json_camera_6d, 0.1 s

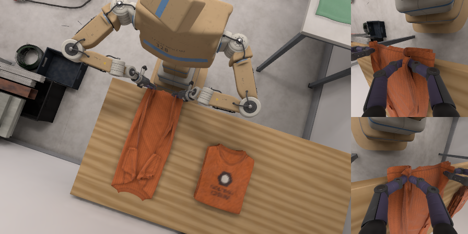R -137 -179 1211, 47 24 85, 83 21 -52, 1, tips 0 -12 146, 0 5 146. L 8 -127 1205, -48 -5 87, 83 29 48, 0, tips 0 1 145, 0 -15 145. Base. Camera 1216, 0 -10 -99
{"right": {"position": [-0.137, -0.179, 1.211], "rotation": [0.305, -0.947, 0.099, 0.826, 0.211, -0.523], "gripper": 0.001, "thumb": [0.000, -0.012, 0.146], "index": [0.000, 0.005, 0.146]}, "left": {"position": [0.008, -0.127, 1.205], "rotation": [0.274, -0.957, 0.094, 0.832, 0.285, 0.475], "gripper": 0.000, "thumb": [0.000, 0.001, 0.145], "index": [0.000, -0.015, 0.145]}, "base": [0.000, 0.000, 0.000]}

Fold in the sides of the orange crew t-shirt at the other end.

{"right": {"position": [-0.134, -0.179, 1.213], "rotation": [0.306, -0.947, 0.100, 0.825, 0.211, -0.524], "gripper": 0.000, "thumb": [0.000, 0.010, 0.135], "index": [0.000, -0.026, 0.127]}, "left": {"position": [0.006, -0.127, 1.208], "rotation": [0.274, -0.957, 0.097, 0.832, 0.286, 0.476], "gripper": 0.000, "thumb": [0.000, -0.016, 0.134], "index": [0.000, 0.013, 0.131]}, "base": [0.000, 0.000, 0.000]}
